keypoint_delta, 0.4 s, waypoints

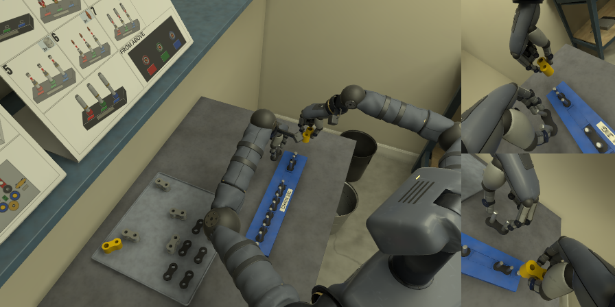R 276 893 919, 0 100 0, -85 0 52, 8, tips 15 31 124, 15 63 126, 7 45 65, -10 42 58, -21 41 53. L 162 893 848, -1 100 0, -51 0 -86, 32, tips 16 -22 124, 24 -68 125, 6 -70 126, -10 -42 59, -21 -41 53. Base. Camera 1056, 1 74 68, 100 -1 0

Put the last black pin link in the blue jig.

R500499500493501504506501496t501507498i501493498m500500500r500500500l500500500 L530554504532496487511500464t501493499i499504500m500504499r500500500l500500501 B500500500
